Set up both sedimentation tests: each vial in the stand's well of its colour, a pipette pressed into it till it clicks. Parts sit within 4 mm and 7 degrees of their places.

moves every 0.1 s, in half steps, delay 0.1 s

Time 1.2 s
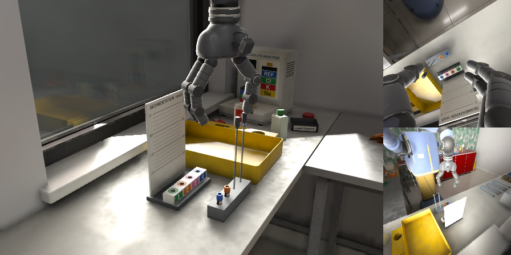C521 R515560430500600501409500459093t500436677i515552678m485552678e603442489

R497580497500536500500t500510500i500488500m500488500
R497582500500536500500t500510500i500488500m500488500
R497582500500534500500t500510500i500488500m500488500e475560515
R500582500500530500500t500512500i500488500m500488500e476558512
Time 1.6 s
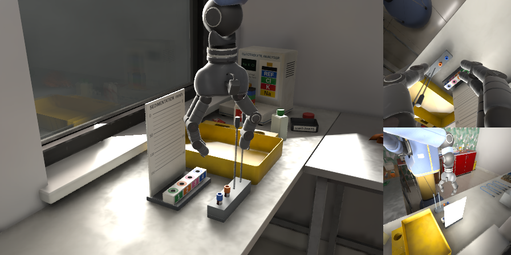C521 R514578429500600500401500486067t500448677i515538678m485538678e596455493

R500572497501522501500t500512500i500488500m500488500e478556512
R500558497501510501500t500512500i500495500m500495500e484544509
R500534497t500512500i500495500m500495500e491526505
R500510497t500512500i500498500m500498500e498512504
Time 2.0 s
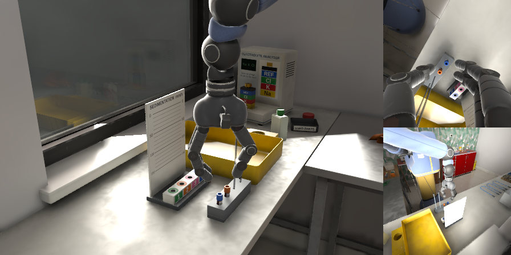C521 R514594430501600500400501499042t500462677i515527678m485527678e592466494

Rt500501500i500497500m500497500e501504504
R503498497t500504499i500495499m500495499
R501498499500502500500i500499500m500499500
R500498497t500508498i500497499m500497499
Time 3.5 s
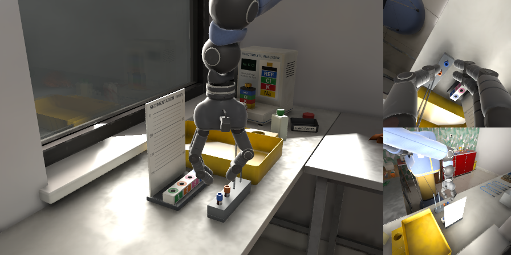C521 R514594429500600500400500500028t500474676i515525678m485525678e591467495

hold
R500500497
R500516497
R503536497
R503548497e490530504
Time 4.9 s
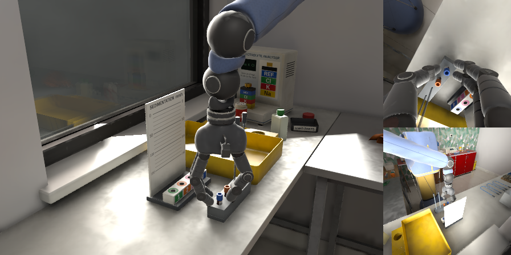C521 R515608429500600500400500500026t500475677i515525678m485524679e588475495

Rt500506501m500496501
Rt500506500m500495500
Rt500504499m500494499
Rm500493499
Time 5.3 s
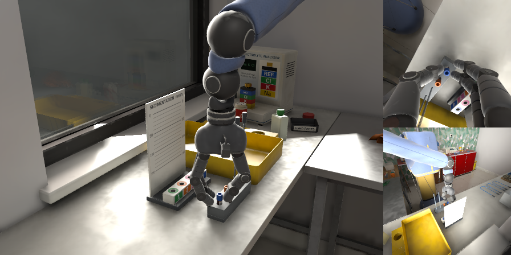C521 R515608429500600500400500500016t500483677i515525678m485518679e588475495

Rm500493499
hold
Rt500501500m500493499
Rt500502500m500493498
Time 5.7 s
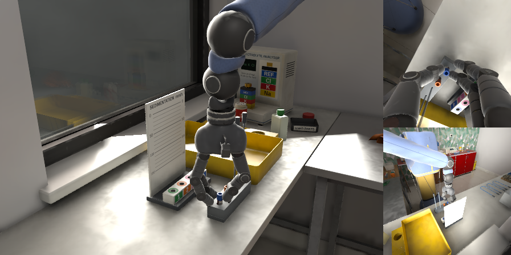C521 R515608429500600500400500500013t500483677i515525678m485513679e588475495

Rt500504500m500492498
Rt500505499m500492496
Rt500506498
R500496497t500507497m500492497
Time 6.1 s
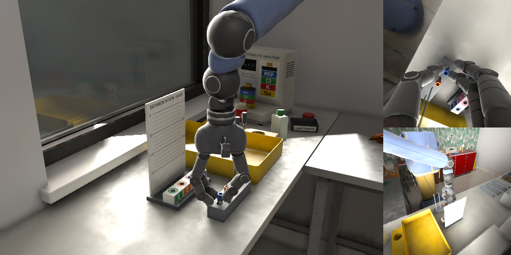C521 R515608429500600500400500500012t500483678i515525678m485511678e588475495

R500486497
R500474497
R501462499
R501454499e510474499
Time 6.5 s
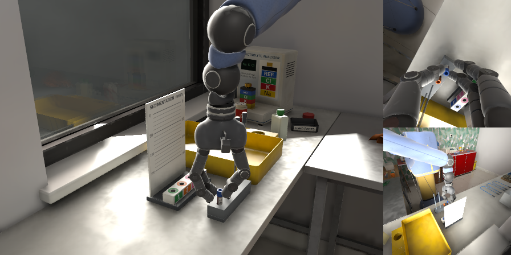C521 R515603430500600500400500500012t500484677i515525678m485512679e589473495

R500458497e509474497
R502468496e507484499
R500482497
R500492497
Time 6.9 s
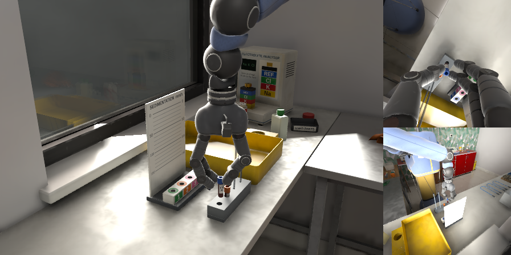C521 R515596429500600500400500500011t500484677i515525678m485512679e591468495

hold
hold
R493476501500494500500
R481456506500488500500
R461450517500480500500
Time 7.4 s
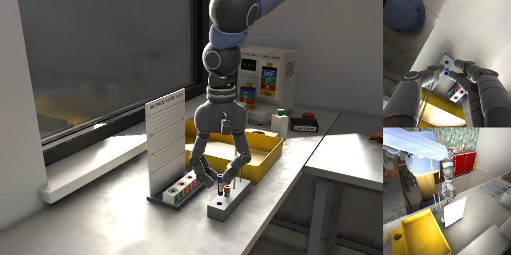C521 R514594430500600500400500498011t500484677i515525678m485512679e591467495

R444456528500472500500e492472480
R443462542501468501500e495472480
R454468554501468501500e502480490
R477474566501468501500e515486505
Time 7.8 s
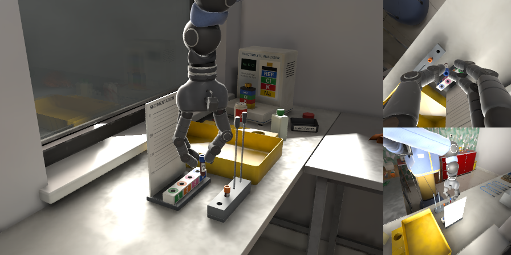C521 R503585437500600500402500478011t500484677i515525678m485512679e591460491

R498484574501468501500e528488518
R510500578501468501500e532496525
R516514575501468501500e529504528
R515532568501468501500e522514526
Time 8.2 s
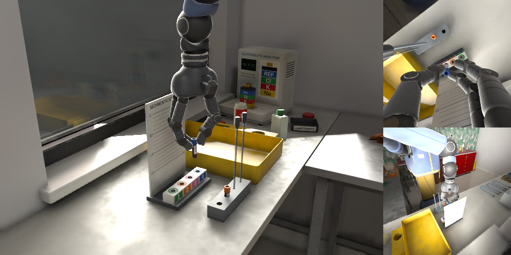C521 R501582453499600500411500455011t500484677i515525678m485512679e597457494

R512542560501472501500e513520523
R509544541503482500500
R504536521
R500518506500498500500
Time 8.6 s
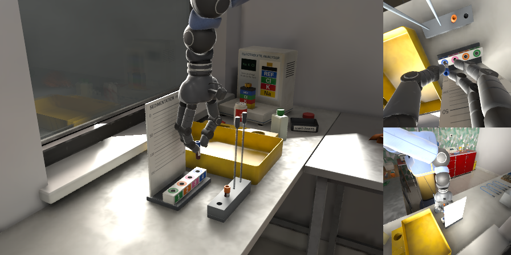C521 R504592467499600501422500437011t500484677i515525678m485512679e600461499

R500502500
hold
hold
hold
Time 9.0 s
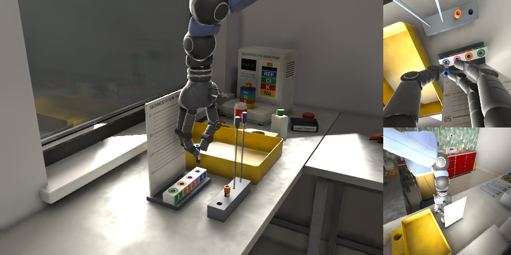C521 R504594468499600500422500437011t500484677i515525678m485512679e600462499

hold
hold
R500508497
R501518499
R501520499
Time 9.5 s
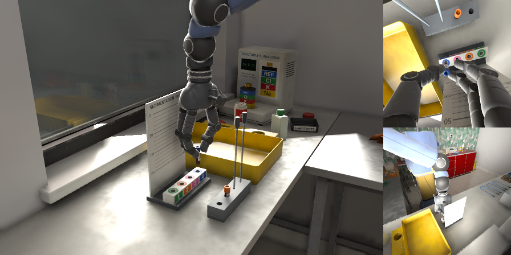C521 R504596468499600500422500437011t500484677i515525678m485512679e599463500

R501516499
R499512499
R497510500
R499510501
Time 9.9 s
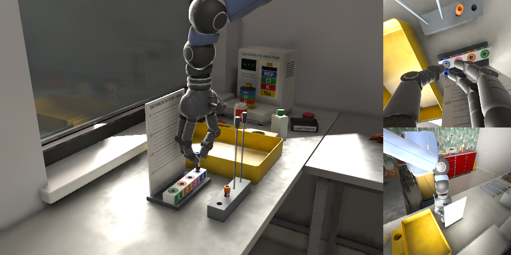C521 R503600468499600500422500437011t500484677i515525678m485512679e598466500

R499510501501500501500
R500506500
R501504499e494504497
hold
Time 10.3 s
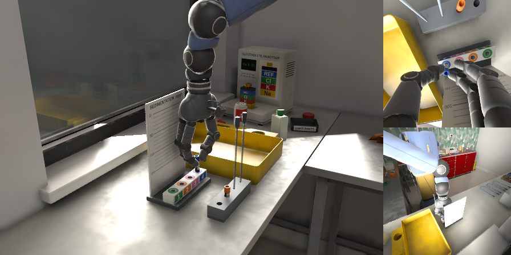C521 R503602469499600501422499437011t500484677i515525678m485512679e598467500

R500498497
hold
hold
R502508496
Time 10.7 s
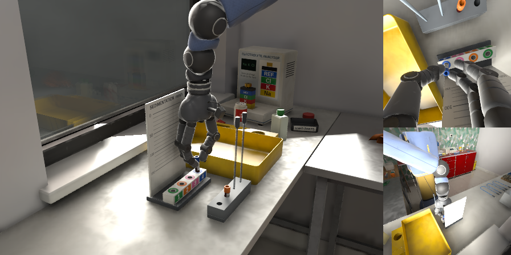C521 R503602469499600501422499437011t500484677i515525678m485512679e598466500

R504518496
R504520496
R502514496
hold
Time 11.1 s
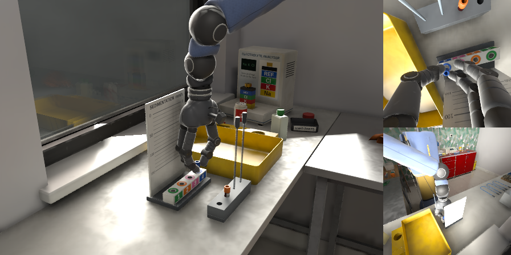C521 R503607469499600501422499437011t500485677i515525678m485512679e597469501

hold
hold
Rt500499500m500498499
Rt500499500m500499500
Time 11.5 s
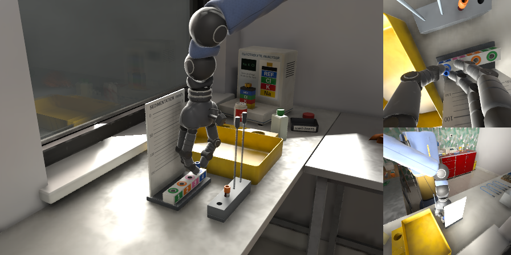C521 R503607468499600501422499437012t500484677i515525678m485512679e597469501

Ri500501500m500501500
R502496496500502500500t500499500i500503500m500502500
R498478483500506500500t500498500i500504500m500504500
R491460467501514499500t500496500i500505500m500504500
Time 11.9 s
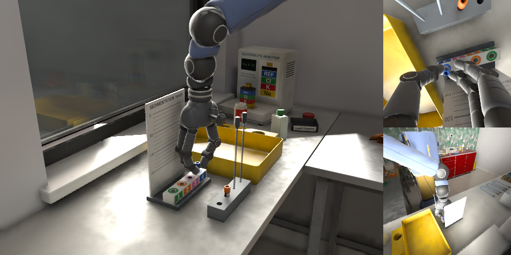C521 R503605467498600501421499439016t500482677i515527678m485515679e597469500

R485458446503524497500t500492500i500505500m500511499e473484471
R481466427503532497500i500501500e464490465
R483472417503536497500i500498500m500507499e460500463
R490480419503536497500i500495500e461506468
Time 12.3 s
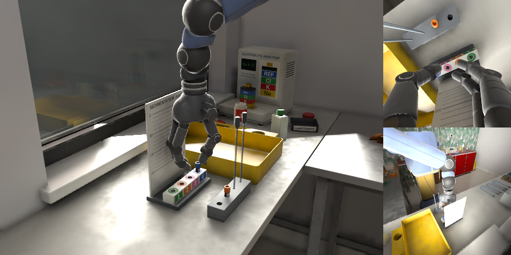C521 R500598455500600502411501455029t500475677i515530679m485524678e592466495

R501482422504536499500i500495500e468504472
R514484430503534500500e478504480
R534486446503532500500m500499500
R552488465503530500500
